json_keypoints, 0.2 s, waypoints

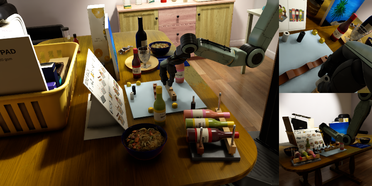R 588 -228 93, 1 0 -100, 5 -100 0, 10, tips 19 43 149, 31 71 150, 8 72 149, -14 52 68. Base. Camera 1233 747 666, -39 -79 -47, -88 47 -6
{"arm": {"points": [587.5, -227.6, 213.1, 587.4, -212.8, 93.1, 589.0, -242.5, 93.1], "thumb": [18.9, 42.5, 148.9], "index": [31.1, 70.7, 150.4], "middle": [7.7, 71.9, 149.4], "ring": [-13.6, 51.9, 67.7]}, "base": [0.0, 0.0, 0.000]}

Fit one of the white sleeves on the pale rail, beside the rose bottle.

{"arm": {"points": [578.1, -187.8, 233.0, 576.9, -177.9, 113.0, 580.8, -197.5, 113.0], "thumb": [20.9, 53.5, 145.9], "index": [30.1, 63.7, 148.4], "middle": [7.5, 68.4, 148.2], "ring": [-13.6, 51.9, 66.9]}, "base": [-0.1, 0.0, 0.000]}
